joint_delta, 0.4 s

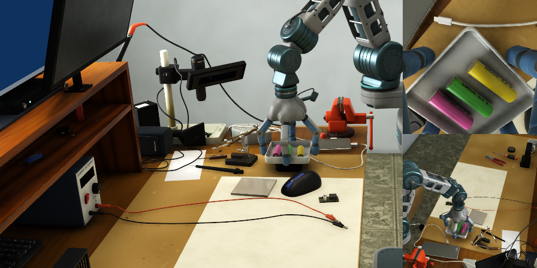R joints -4 -36 14 123 0 43 -50, 469 220 53, 0 0 -100, 0 100 0, 118, tips 0 -68 157, 69 0 157, 0 70 157, -70 0 157. Torso joints 492. Camera 214 1954 760, 26 -90 -34, -96 -24 -10

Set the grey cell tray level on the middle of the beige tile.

R500500500500500500500484t500506500i490500500m500490500r509500500
